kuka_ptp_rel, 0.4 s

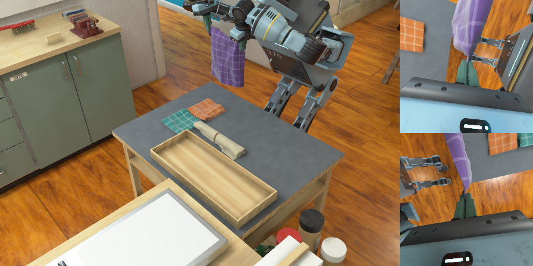R joints 148 44 -71 99 123 -109 -22, 439 -192 1130, 0 24 -97, 100 0 0, 2. L joints 147 20 -76 85 -51 103 -11, 438 34 1108, -24 -24 -94, -97 0 25, 3. Torso joints 307. Base. Camera 1586 1162 1890, -48 -62 -62, -76 65 -6

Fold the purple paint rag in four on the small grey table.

R: PTP_REL {A1 -0.57, A2 1.41, A3 0.53, A4 3.16, A5 1.31, A6 0.84, A7 1.92}
R: GRIP(4.4)
L: PTP_REL {A1 -1.04, A2 0.85, A3 0.20, A4 2.59, A5 1.54, A6 -0.83, A7 1.99}
L: GRIP(4.7)
